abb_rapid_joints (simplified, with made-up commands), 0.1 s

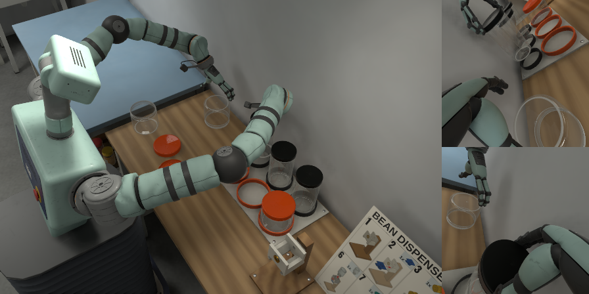R joints 105 48 -88 60 141 -62 2, 669 -106 215, -13 13 -98, 72 69 0, 79, tips 12 -6 104, 18 85 105, 4 84 105. L joints 116 47 -128 64 -20 49 97, 652 159 137, 0 1 -100, -41 91 0, 81, tips 13 28 93, 18 -107 93, 3 -107 94. Torso joints 190. Base. Camera 7 -872 1173, 37 57 -74, 84 -54 0
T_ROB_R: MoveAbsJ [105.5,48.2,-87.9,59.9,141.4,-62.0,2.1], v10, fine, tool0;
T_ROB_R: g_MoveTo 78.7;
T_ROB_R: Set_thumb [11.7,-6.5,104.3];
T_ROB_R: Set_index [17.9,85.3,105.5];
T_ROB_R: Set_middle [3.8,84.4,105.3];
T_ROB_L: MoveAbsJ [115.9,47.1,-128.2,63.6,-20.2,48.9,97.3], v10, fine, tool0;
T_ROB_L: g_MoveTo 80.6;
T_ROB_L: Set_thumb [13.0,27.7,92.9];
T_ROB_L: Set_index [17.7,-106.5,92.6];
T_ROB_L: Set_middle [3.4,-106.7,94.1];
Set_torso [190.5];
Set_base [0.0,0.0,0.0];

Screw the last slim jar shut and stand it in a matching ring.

T_ROB_R: MoveAbsJ [103.9,48.1,-87.5,60.6,140.1,-60.3,0.6], v100, fine, tool0;
T_ROB_R: g_MoveTo 63.3;
T_ROB_R: Set_thumb [14.3,43.9,100.4];
T_ROB_R: Set_index [16.4,55.8,107.5];
T_ROB_R: Set_middle [4.5,62.8,103.3];
T_ROB_L: MoveAbsJ [115.7,47.1,-128.2,63.6,-20.1,48.8,97.2], v10, fine, tool0;
T_ROB_L: Set_thumb [12.4,27.6,92.7];
T_ROB_L: Set_index [17.7,-107.2,92.2];
T_ROB_L: Set_middle [3.6,-106.8,94.2];
Set_base [0.1,-0.1,0.0];
